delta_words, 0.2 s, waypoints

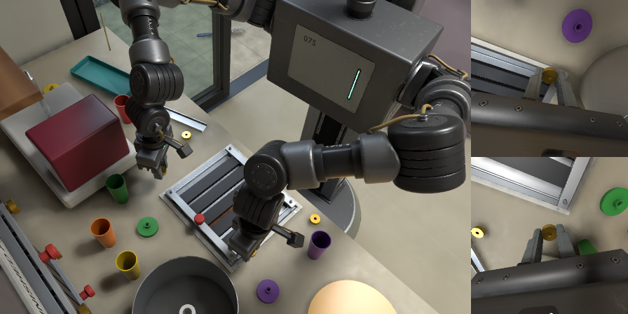R -162 817 534, 0 100 0, -24 0 -97, 24. L 59 817 326, -1 100 -2, -61 -2 -79, 24. Base. Camera 886, 3 82 58, 100 -3 0

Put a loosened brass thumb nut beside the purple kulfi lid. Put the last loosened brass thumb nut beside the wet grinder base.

R left 17 down 6 away 29 cw 22 close 6 L right 25 near 3 cw 48 close 6 B500500500
